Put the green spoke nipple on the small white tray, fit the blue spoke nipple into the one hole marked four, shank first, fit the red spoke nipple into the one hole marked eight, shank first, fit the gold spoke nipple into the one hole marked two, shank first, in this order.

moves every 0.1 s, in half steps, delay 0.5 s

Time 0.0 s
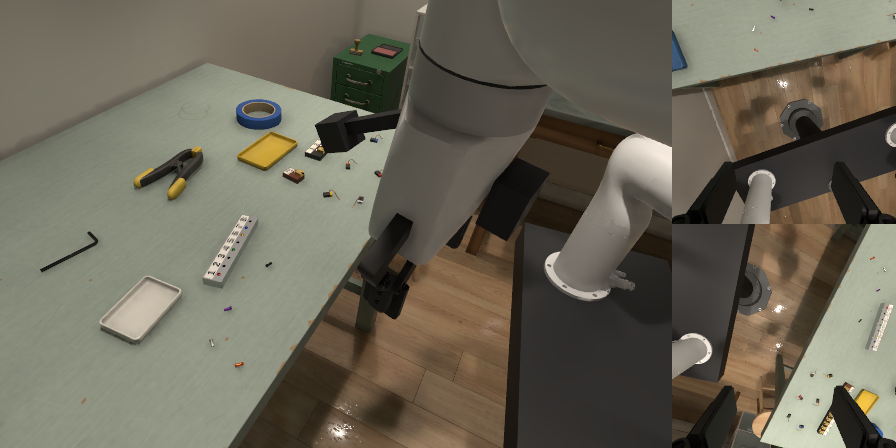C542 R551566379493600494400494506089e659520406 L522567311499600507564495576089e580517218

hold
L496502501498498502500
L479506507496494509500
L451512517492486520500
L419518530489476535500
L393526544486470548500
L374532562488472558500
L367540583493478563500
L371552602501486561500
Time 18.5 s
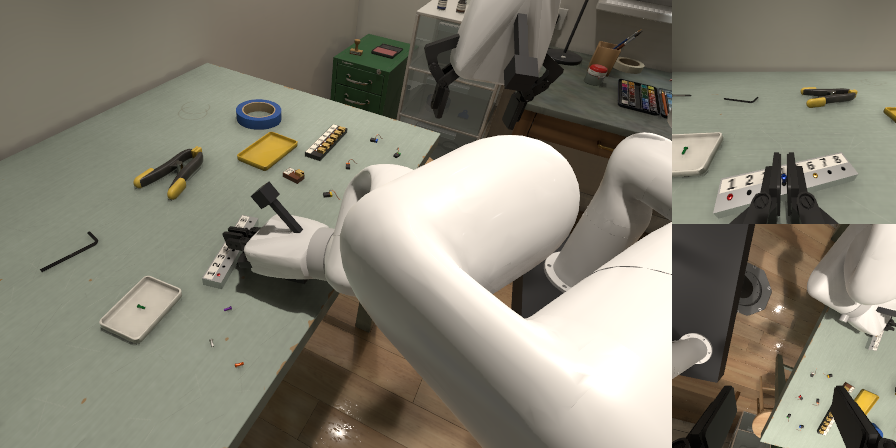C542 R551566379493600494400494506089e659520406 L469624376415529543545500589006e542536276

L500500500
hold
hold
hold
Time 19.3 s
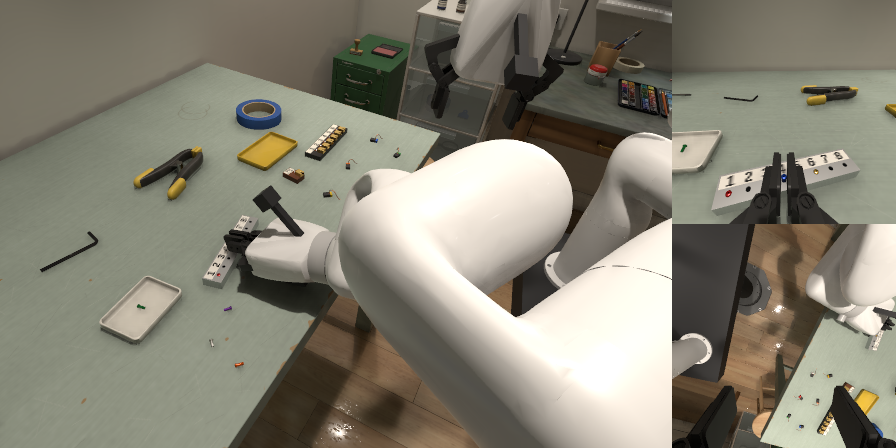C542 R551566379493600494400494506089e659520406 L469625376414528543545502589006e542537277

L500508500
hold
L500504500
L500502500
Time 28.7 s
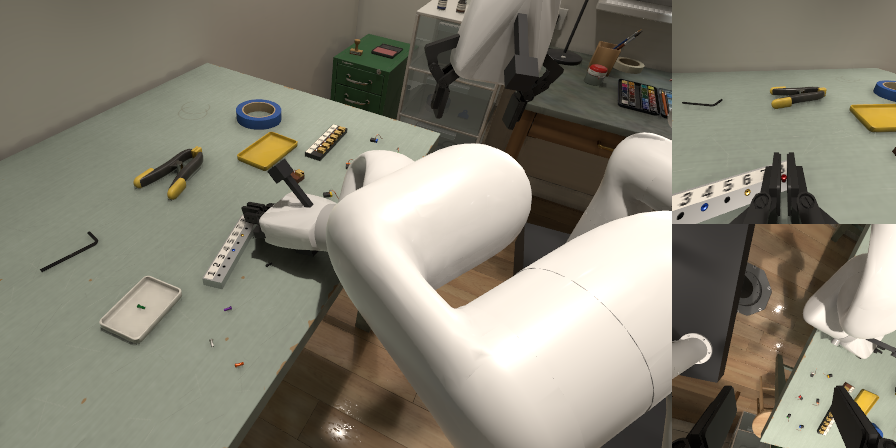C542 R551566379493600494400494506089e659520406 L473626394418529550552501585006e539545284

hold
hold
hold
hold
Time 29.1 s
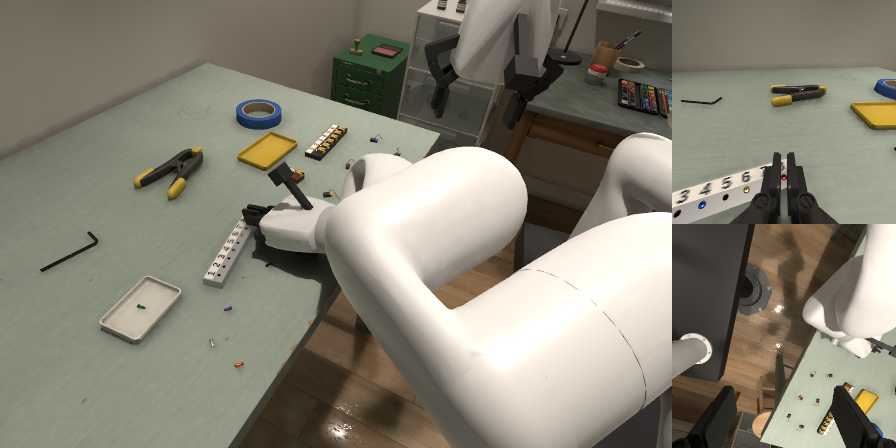C542 R551566379493600494400494506089e659520406 L473627394418529550552501585006e539545284

hold
hold
hold
L500500500500500500508
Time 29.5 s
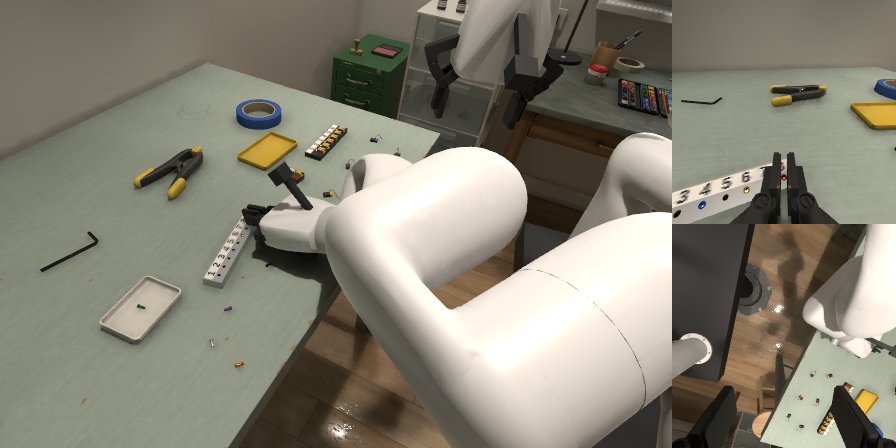C542 R551566379493600494400494506089e659520406 L473627394418529550552501585006e539545284

hold
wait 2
L500498500
L500490500
L499482496
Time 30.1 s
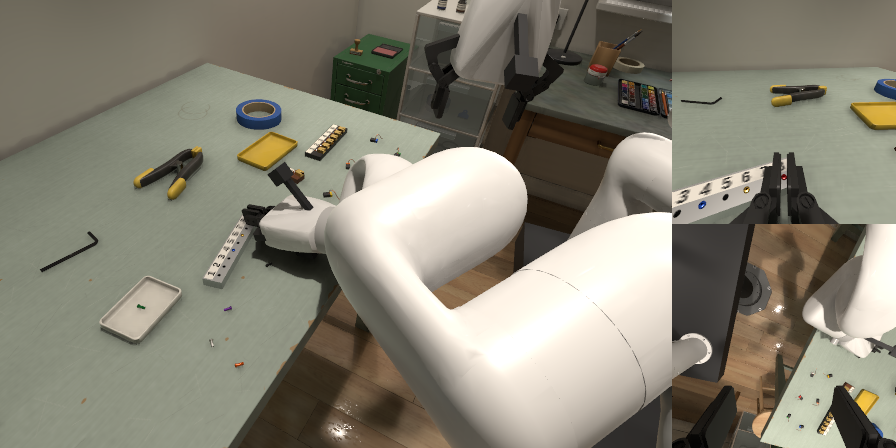C542 R551566379493600494400494506089e659520406 L473627394418529550552501585007e539545284

L495474489500498500500
L493480477
L492488465502496500500
L491500461502496500500
L493508467500496500500
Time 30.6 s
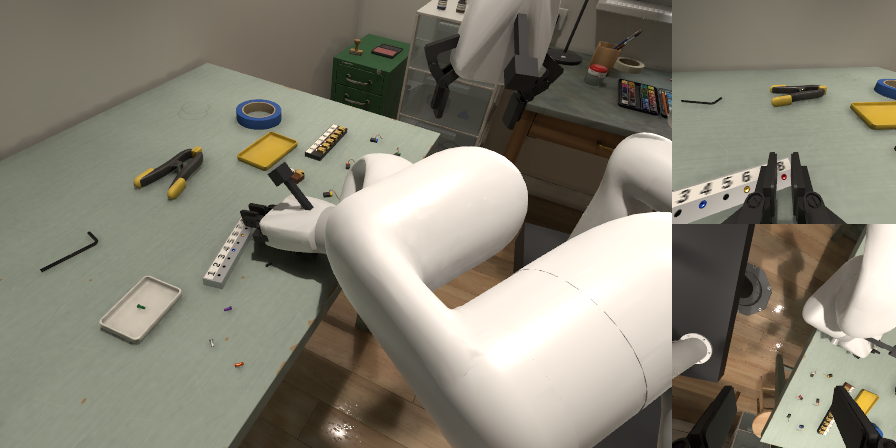C542 R551566379493600494400494506089e659520406 L474627394418530550552501585014e539545284

L493510477500496500500
L497514488
L501516496
L500510500
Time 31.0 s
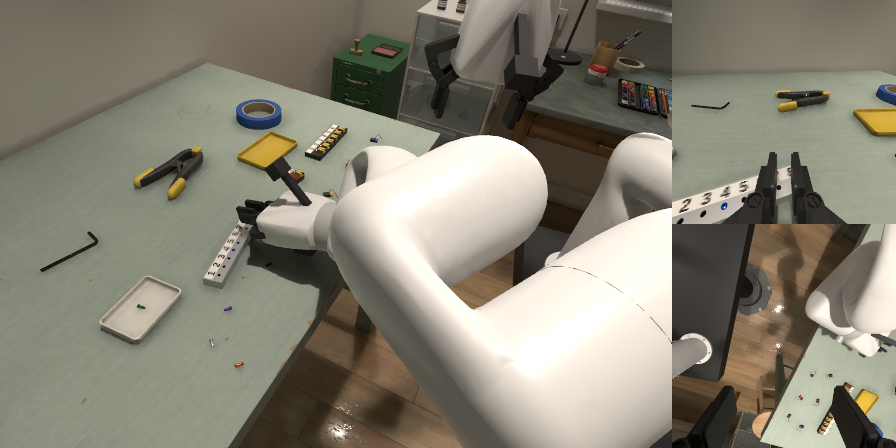C542 R551566379493600494400494506089e659520406 L472622390418529549551500586014e540541281

L500504502
hold
L500502500
hold
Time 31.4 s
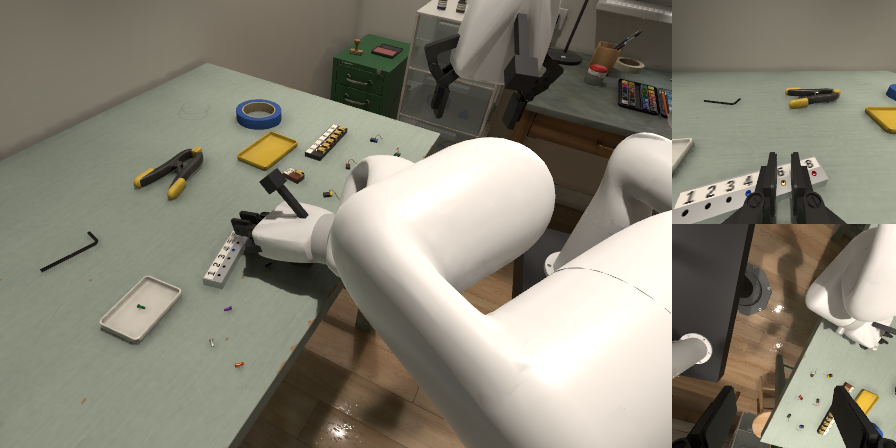C542 R551566379493600494400494506089e659520406 L471624385417529547549500587014e540540280

hold
hold
hold
hold
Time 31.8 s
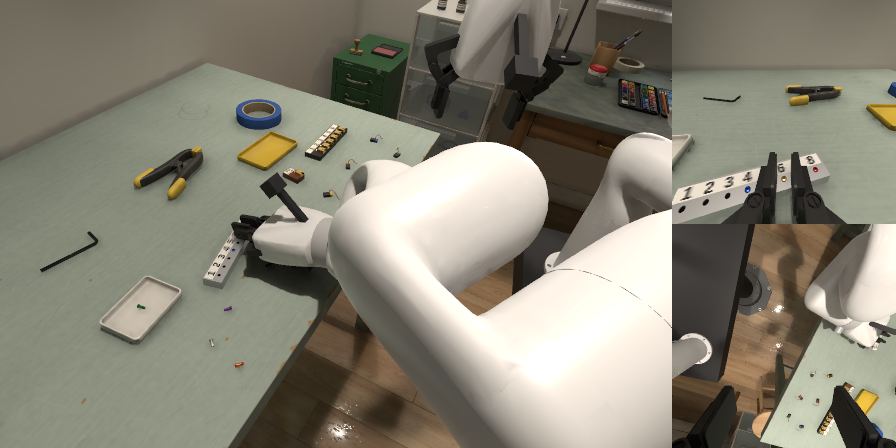C542 R551566379493600494400494506089e659520406 L471626385417529547549500587014e540541280

hold
L500502500
L500504500
hold
L500502500
L500502500
L500504500
L500504500
L500502500
L500502500
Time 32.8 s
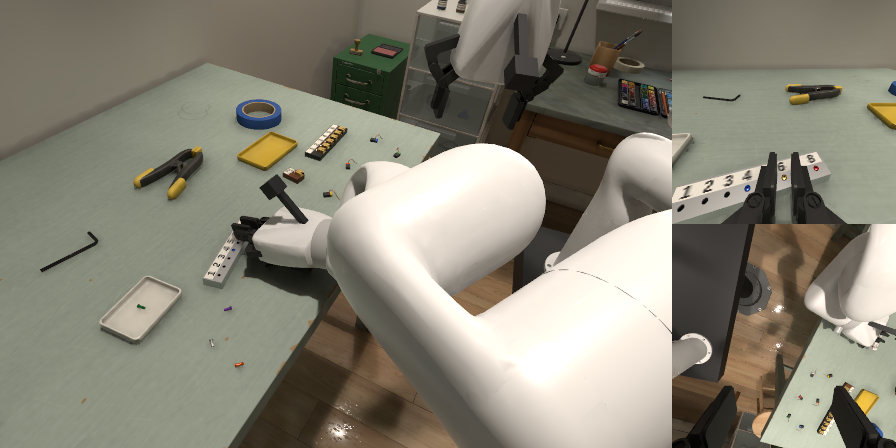C542 R551566379493600494400494506089e659520406 L471626385417529547549500587014e540541280

hold
hold
hold
L500502500500500500493
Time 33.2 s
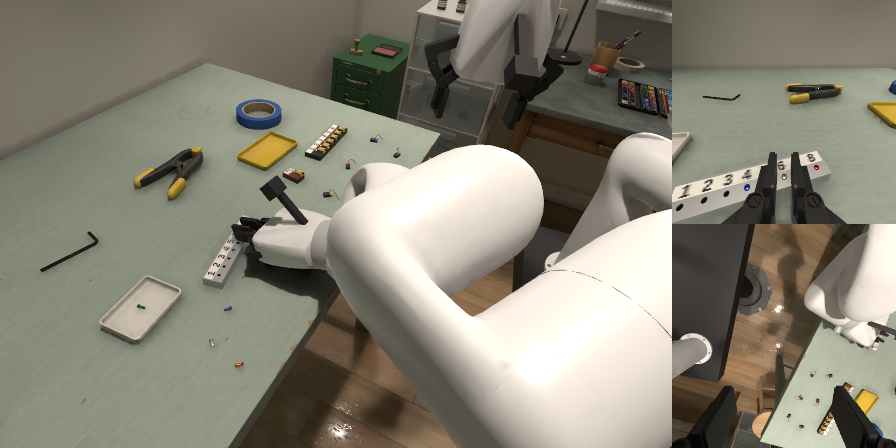C542 R551566379493600494400494506089e659520406 L471627385417529547549500587014e540541281

hold
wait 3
L500498500
L500494500
L500484500
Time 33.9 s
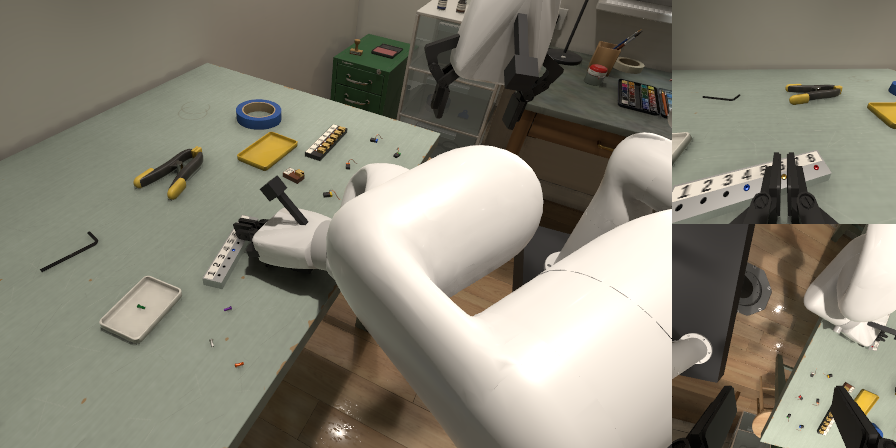C542 R551566379493600494400494506089e659520406 L471627385417529547549500587006e540541281

L500476500
L499468494
L497468484500498500500
L491476467500496500500
L487488452500494500500
L482498438500492500500
L482496438500490500500
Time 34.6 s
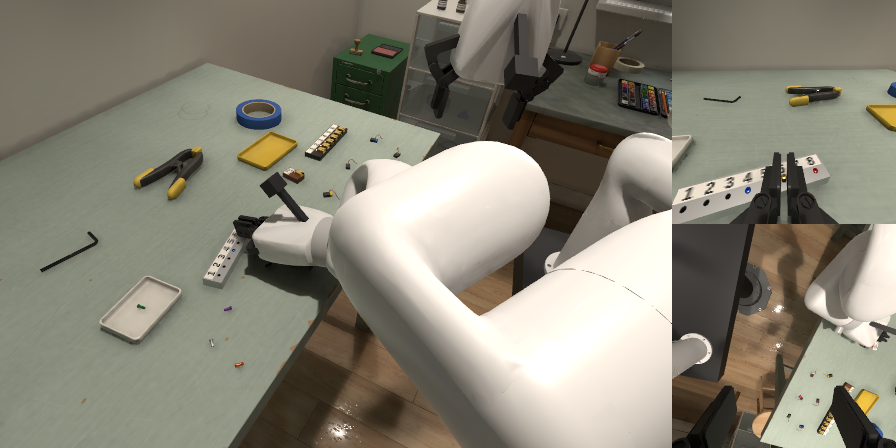C542 R551566379493600494400494506089e659520406 L471624385417529547549500587006e540540280

L489500449500492500500
L491506461500494500500
L490514474
L495514489
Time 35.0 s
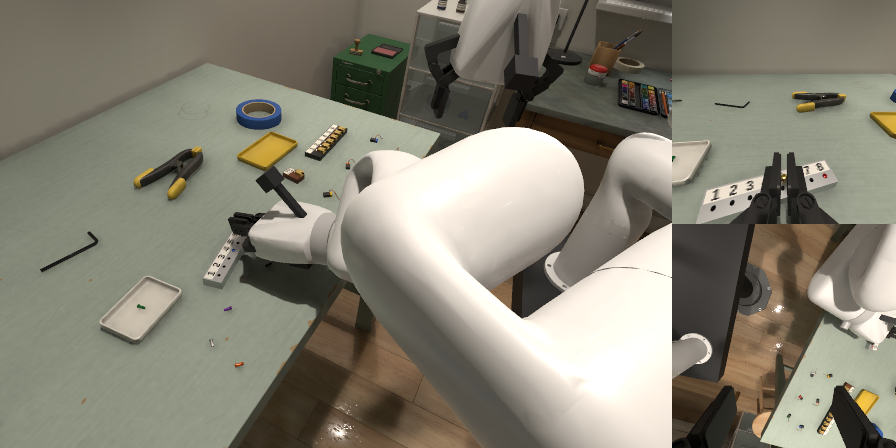C542 R551566379493600494400494506089e659520406 L470620379416529545547500588006e542535276

L502514500
L502510500
L500504500
hold
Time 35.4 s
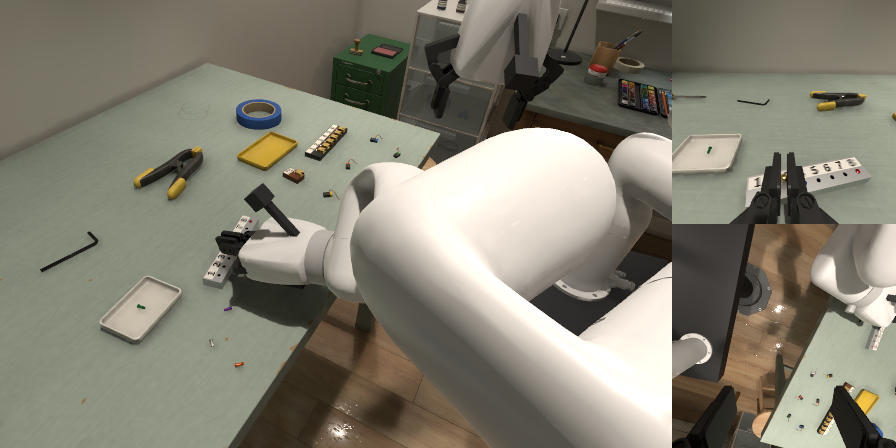C542 R551566379493600494400494506089e659520406 L467620368413529541542500591006e544532272

hold
hold
hold
hold
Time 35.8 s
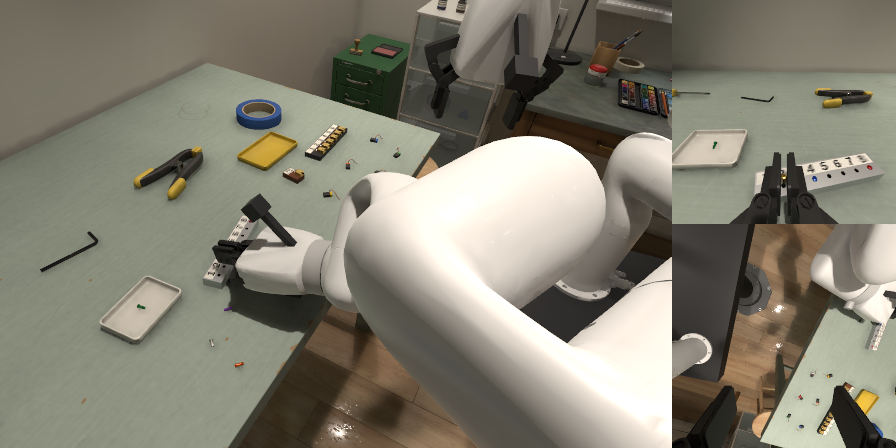C542 R551566379493600494400494506089e659520406 L467623367413529540542500591006e543532272

L500502500
L500504498
L500508498502500500500
L500508498
L500508500
L500504500
L500504500
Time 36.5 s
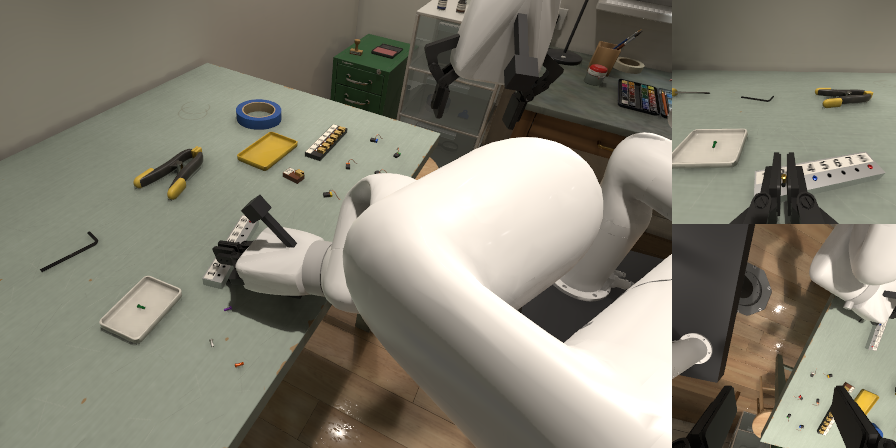C542 R551566379493600494400494506089e659520406 L467623367413529540542500591006e543533272

L500504500
hold
hold
hold
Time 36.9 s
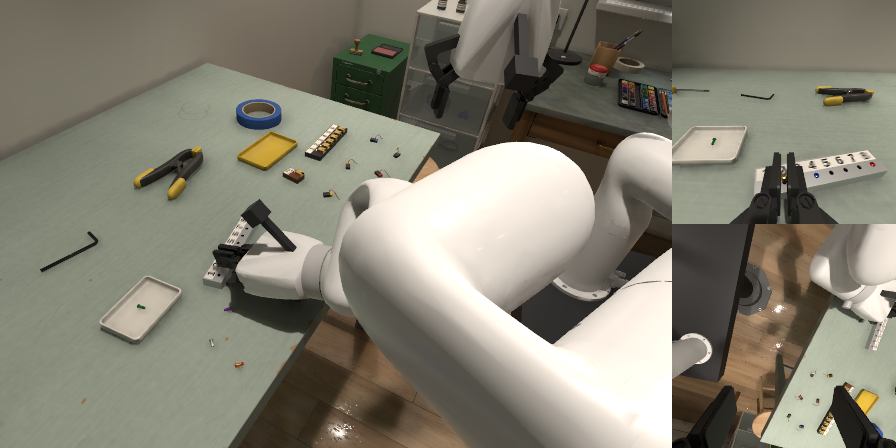C542 R551566379493600494400494506089e659520406 L467624367413529540542499591006e542533272

L500500500
hold
hold
L500504500
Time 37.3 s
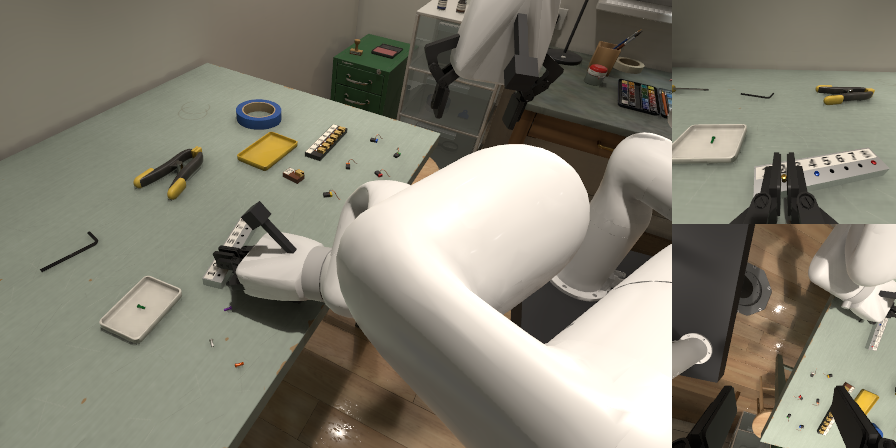C542 R551566379493600494400494506089e659520406 L467625367413529540542499591006e542534273

L500506500
L500508500
L500506500
L500506500
L500506500
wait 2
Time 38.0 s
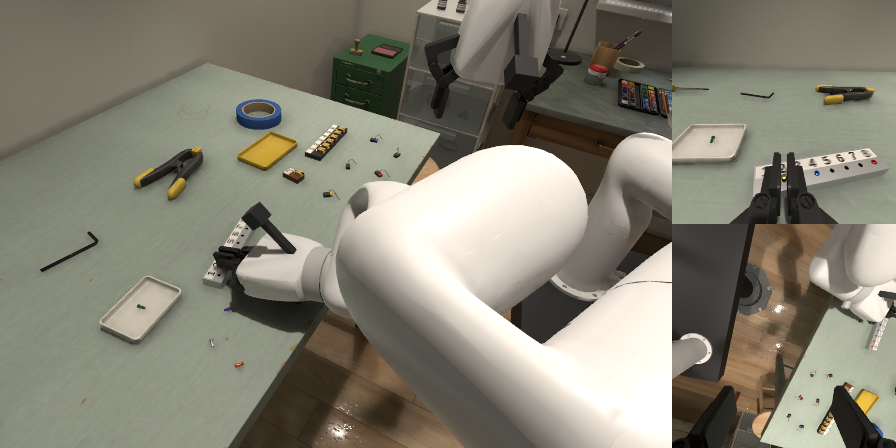C542 R551566379493600494400494506089e659520406 L467626367413529540542499591006e542534273

hold
L500502500500500500510
hold
hold
